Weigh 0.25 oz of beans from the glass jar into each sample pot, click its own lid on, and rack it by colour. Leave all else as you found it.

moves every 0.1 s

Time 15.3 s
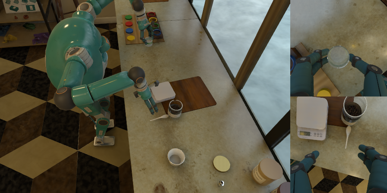C551 R508717418523597511546499411100t500441645i512558647m488558647e423670386 L507721551528594482446500416044t500531645i512470647m488470646e463666633

L509499448500504500500
L509501448499504500500
L509500449499504500500
L509500449500504499500
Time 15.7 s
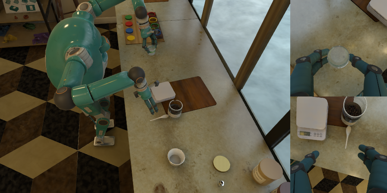C551 R508717418523597511546499411100t500441645i512558647m488558647e423669386 L512721528527594481442500419044t500531645i512470647m488470646e476666614

L509500448500504499500
L509500448500504500500
L509500449499504500500e510499451
L509500449499504500500
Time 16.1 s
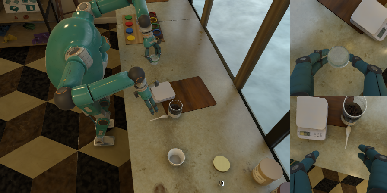C551 R508717418523597511546499411100t500441645i512558647m488558647e423669386 L516721506526594479437500422044t500531645i512470647m488470646e482667593

L509499449500503499500
L509500448500503499500
L509501448499504499500
L509502449499504500500
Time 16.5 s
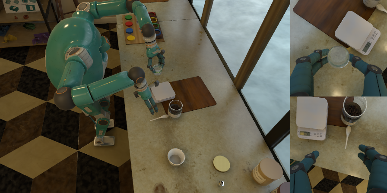C551 R508717418523597511546499411100t500441645i512558647m488558647e423669386 L520721483525594478433500426044t500531645i512470646m488470646e483668570

L509502450500504500500
L509505452500504499500
L508509454499503499500
L507515464499502499500
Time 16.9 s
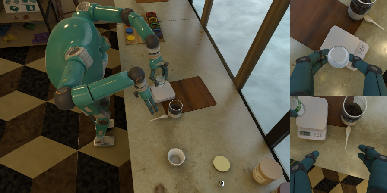C551 R508717418523597511546499411100t500441645i512558647m488558647e423669386 L524724463523594476429500430044t500531645i512470647m488470646e476673545

L505519474500502499500
L504519486
L502515495
L502509500
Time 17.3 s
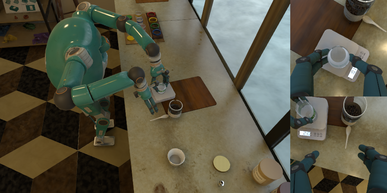C551 R508717418523597511546499411100t500441645i512558647m488558647e423669386 L525730457524594476428501431044t500531645i512470646m488470646e470679534

hold
hold
hold
L501503500t500491498i500507499m500507499
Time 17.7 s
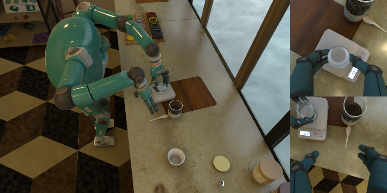C551 R508717418523597511546499411100t500441645i512558647m488558647e423669386 L525731457524594476428501431044t500532645i512470646m488471646e471679534

R501499500 Lt500496500i500503500m500502500
R502494501499501502500 L500502500t500501500i500499500m500499500
R503490503498502504500 L500500500t500502500i500498500m500498500
R505492507496505506500 L501495501t500503500i500497500m500497500
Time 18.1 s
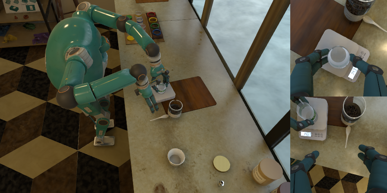C551 R508715419519598509544499410100t500441645i512558647m488558647e426668386 L525731457524594476428501431048t500534645i512469646m488469646e470679534

R507496509494507507500 L500489500t500504500i500496500m500496500
R508502511492508509500 L500484501t500511500i500489500m500489500
R508508511492508510500 L499483501t500513500i500486500m500486500
R507517509494507508500 L497482505498500499500
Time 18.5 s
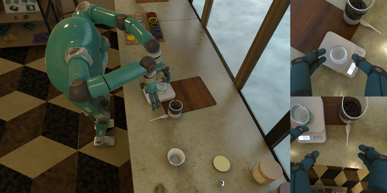C551 R511717423507600496534494406100t500441645i512558647m488558647e438663390 L525724458524594476428501431070t500545646i512458647m488458646e470676533

R505523506496505505500 L492482508496500497500i500493500m500493500
R502522504497503503500 L488486514495500495500
R501517502 L484492517494500494500
R500513501 L482497519493500494500
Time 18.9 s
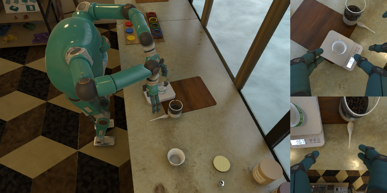C551 R512725424503600492531492405100t500441645i512558647m488558647e444663392 L520719464532589469428501430077t500548645i512454647m488454646e478669551

R500510501500500500500 L480499520492500494500
R500505500 L478501522492501493500
L478503521492501493500
L482505517493501495500
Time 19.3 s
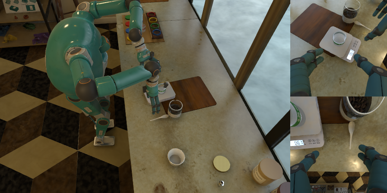C551 R512727425503600492531492405100t500441645i512558647m488558647e444663392 L511719473541581458428501430077t500548645i512453647m488454646e482666569

L488505511496500497500
L494503504
L498501500500500500500
hold
hold
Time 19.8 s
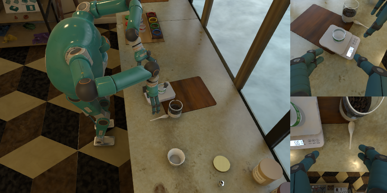C551 R512727424503600492531492405100t500441645i512558647m488558647e444663392 L509720474543579456428500430077t500548645i512453647m488454646e483666574

R509509503
R517518505e519497509
R515520505
R509515503
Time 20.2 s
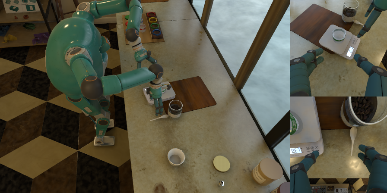C551 R517733426502600492530492405100t500441645i512558647m488558647e450663395 L509720475543579457428500430077t500548645i512453647m488454646e483666574

R502513501
R500511500
hold
R500501500
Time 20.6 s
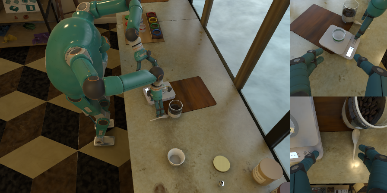C551 R518737426503600492530492405100t500441645i512558647m488558647e451663395 L509720474543579456428500430077t500548645i512453647m488454646e483666574

R500493500
R500483500
R501478499500500497500
R502479497502500494500
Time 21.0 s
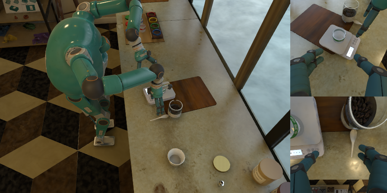C551 R518731426504600493530492405101t500440645i512558647m488558647e449663394 L509720475543579456428500430077t500548645i512453647m488454646e483666574

R504483494505499489500
R506488492507498484500
R507493491508497480500
R508497491509497478500
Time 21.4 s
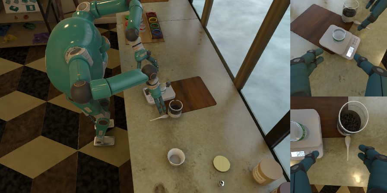C551 R521726423526597502531494405101t500440645i512558647m488558647e437665389 L509720474543579456428500430077t500548645i512453647m488454646e483666574

R508499491510497477500
R509500491511497477500
R509501491510497477500
R509501491510497478500
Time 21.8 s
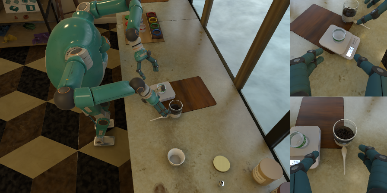C551 R526725419556581518534498406101t500440645i512558647m488558647e421670386 L509720474543579456428500430077t500548645i512453647m488454646e483666574

R508501493509497480500e476512497
R507501493508498482500
R506500495507499485500
R504502495505499490500
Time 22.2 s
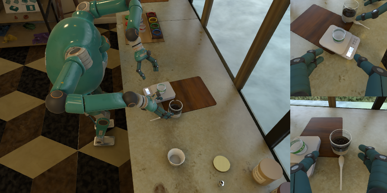C551 R529726416574561529536500407101t500440645i512558647m488558647e413674385 L509720474543579456428500430077t500548645i512453647m488454646e483666574

R503500498503499494500
R501500500501500498500
hold
R500500500
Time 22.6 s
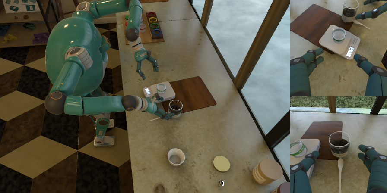C551 R530725416577556530537500407101t500440645i512558647m488558647e412675385 L509720475543579456428500430077t500548645i512453647m488454646e483666574

hold
hold
R510508502t500506500i500496500m500496500
R519516505t500514500i500488500m500488500
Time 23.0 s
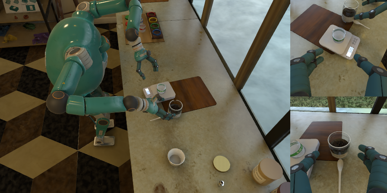C551 R533728416577556530537500407096t500443645i512557647m488557647e415674385 L509720474543579457428500430077t500548645i512453647m488454646e483666574

R523519507
R522517507i500488500m500488500
R518513506i500488500m500488500
R512509504t500502500i500488500m500488500
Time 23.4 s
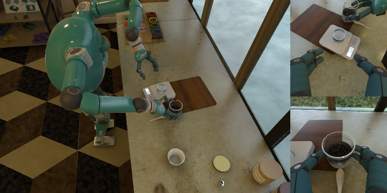C551 R542734419577556530537499407071t500454645i512542647m488542647e428670386 L509720475543579457428500430077t500548645i512453647m488454646e483666574

R506504502t500504500i500488500m500488500
R502502500t500507500i500502500m500495500
Rt500504500i500496499m500496499
Rt500520498i500485497m500486497
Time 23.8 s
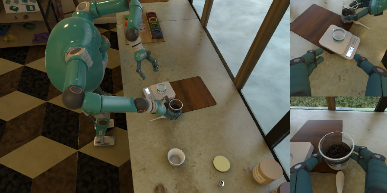C551 R542735420577556530537499407066t500455645i512538647m488538647e431669387 L509720475543579456428500430077t500548645i512453647m488454646e483666574

Rt500533493i500472494m500474494
Rt500540488i500468491m500468491
Ri500468491m500468491
Rt500540488i500468491m500468491
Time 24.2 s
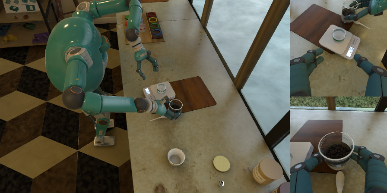C551 R542735420577556530537499407062t500457645i512537646m488536646e431670387 L509720475543579456428500430077t500548645i512453647m488454646e483666574

hold
hold
hold
R500489500
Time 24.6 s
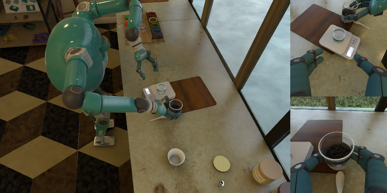C551 R542735420577556530537499407062t500457645i512537646m488536646e431670387 L509720475543579456428500430077t500548645i512453647m488454646e483666574

R499478500500499501500
R496467503497496502500
R492465505494494505500
R490473507492492508500
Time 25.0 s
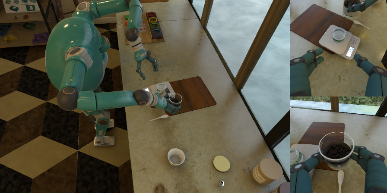C551 R540722421572562531543497410062t500457645i512537646m488536646e426670386 L509720474543579456428500430077t500548645i512453647m488454646e483666574

R488484508491490510500
R488492509491489510500
R487495509491489510500
R487496509490489511500
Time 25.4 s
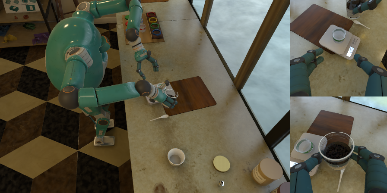C551 R534719425556577532558493419062t500457645i512537646m488536646e427669386 L509720474543579457428500430077t500548645i512453647m488454646e483666574

R487497508490489511500
R487497509491489510500
R487497509491489510500
R487497510490489511500
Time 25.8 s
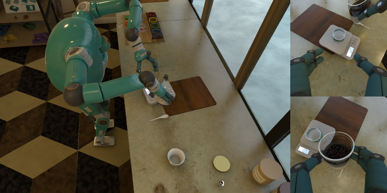C551 R527718429538588528572492431062t500457645i512537646m488536646e433666388 L509720474543579457428500430077t500548645i512453647m488454646e483666574

R488497510490489511500
R488497509490489510500
R488497509491489510500
R487498510491489511500
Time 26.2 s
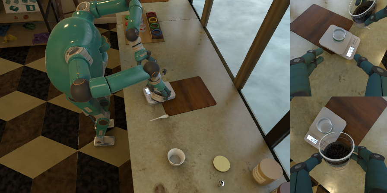C551 R522717433519596520583495445062t500457645i512537646m488536646e440663391 L509720474543579457428500430077t500548645i512453647m488454646e483666574

R488498510490489511500
R491499512489491510500
R495500513488493510500
R500502514488496509500
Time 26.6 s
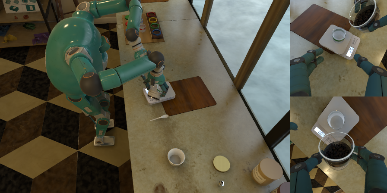C551 R518717438502600504590500456062t500457645i512537646m488536646e449659396 L509720474543579457428500430077t500548645i512453647m488454646e483666574

R504503513488498507500
R504504511490499505500
R504503508493500504500
R502501504496501502500
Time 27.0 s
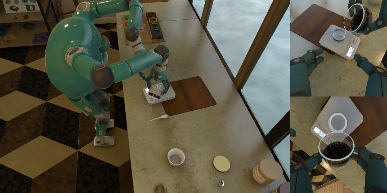C551 R519718442495599491590501457062t500457645i512537646m488536646e459655403 L509720475543579457428500430077t500548645i512453647m488454646e483666574

hold
hold
R500500500
hold
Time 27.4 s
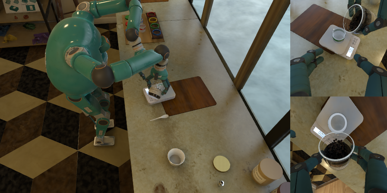C551 R519718442495599491590500457062t500457645i512537646m488536646e460655404 L509720474543579456428500430077t500548645i512453647m488454646e483666574

hold
hold
hold
hold
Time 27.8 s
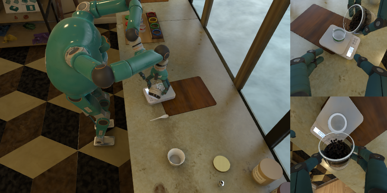C551 R519718442495599491590500457062t500457645i512537646m488536646e460655404 L509720474543579456428500430077t500548645i512453647m488454646e483666574

R501499501499499501500
R504497505494499503500
R507495510488499506500
R507495510485499507500
